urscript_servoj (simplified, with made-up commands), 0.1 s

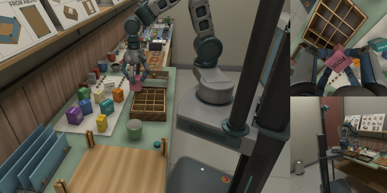R joints 54 -85 12 116 1 52 11, 449 35 143, 1 -1 -100, 94 33 1, 50, tips 0 -35 156, 36 0 157, 0 34 156, -37 0 157. Torso joints 592. Base. Camera -85 760 600, 47 -70 -54, -84 -54 -2
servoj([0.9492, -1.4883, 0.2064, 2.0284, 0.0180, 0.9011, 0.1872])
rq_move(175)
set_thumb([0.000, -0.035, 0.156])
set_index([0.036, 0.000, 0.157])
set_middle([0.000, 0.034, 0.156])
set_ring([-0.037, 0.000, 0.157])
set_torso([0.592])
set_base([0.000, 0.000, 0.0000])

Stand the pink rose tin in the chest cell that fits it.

servoj([0.9483, -1.5610, 0.1703, 2.1150, 0.0052, 0.8605, 0.1488])
rq_move(199)
set_thumb([0.000, -0.030, 0.154])
set_index([0.023, 0.000, 0.153])
set_middle([0.000, 0.024, 0.153])
set_ring([-0.024, 0.000, 0.153])
set_base([0.000, 0.000, 0.0003])
